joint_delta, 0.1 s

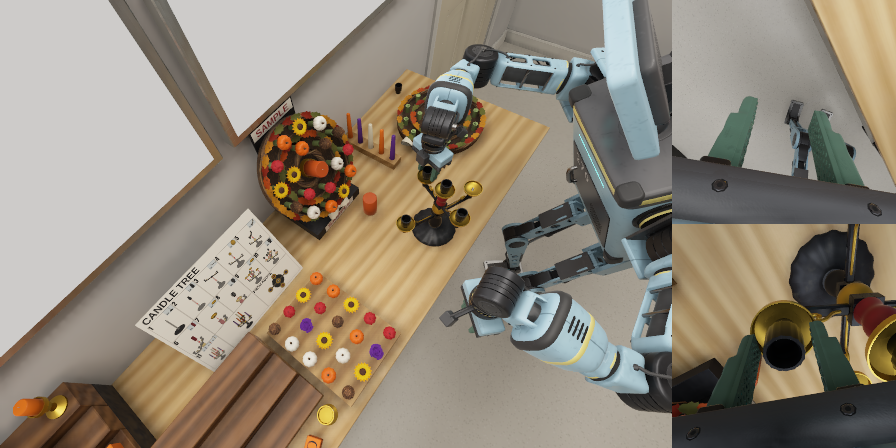R joints 121 21 -82 83 -87 100 -151, 544 -88 228, 0 0 -100, -56 83 0, 43. L joints 128 57 -84 92 -83 105 -137, 519 361 270, 0 0 -100, 10 -99 0, 44. Torso joints 415. Base. Camera 750 533 1113, 8 -46 -88, -99 3 -11

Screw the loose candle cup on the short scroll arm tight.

R502500497500502498490500 B500500500
